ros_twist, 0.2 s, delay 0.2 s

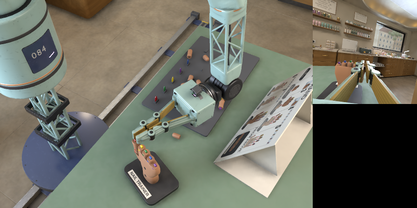R 602 -72 148, -37 -93 1, -93 37 2, 7. Base. Camera 972 -484 968, -37 51 -78, 84 55 -5

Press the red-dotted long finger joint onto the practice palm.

twist: {linear: {x: 0.000, y: 0.000, z: 0.000}, angular: {x: 0.00, y: 0.00, z: 0.00}}
gripper: {position: 0.022}
cmd_vel: {linear: {x: 0.000, y: 0.000}, angular: {z: 0.00}}
